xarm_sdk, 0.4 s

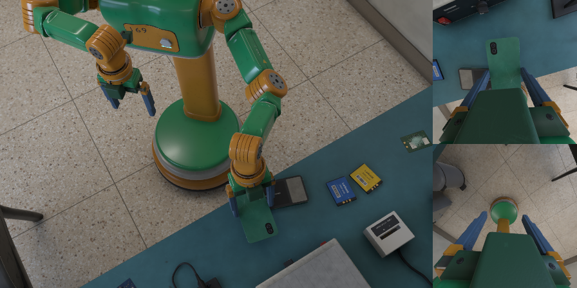R 329 21 154, 0 0 -100, 0 -100 0, 80. L 466 338 57, 15 10 -98, 53 -85 -1, 71. Camera 773 398 1003, -42 -17 -89, -26 96 -7
right.set_servo_cartesian([328.8, 20.9, 154.0, 179.9, 0.1, 0.0])
right.set_gripper_position(850)
left.set_servo_cartesian([466.3, 337.6, 57.3, -179.5, -10.3, 32.0])
left.set_gripper_position(756)

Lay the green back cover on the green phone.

right.set_servo_cartesian([328.8, 20.9, 153.9, 179.9, 0.0, 0.0])
left.set_servo_cartesian([432.9, 363.7, 56.6, -180.0, -11.2, 73.2])
left.set_gripper_position(673)
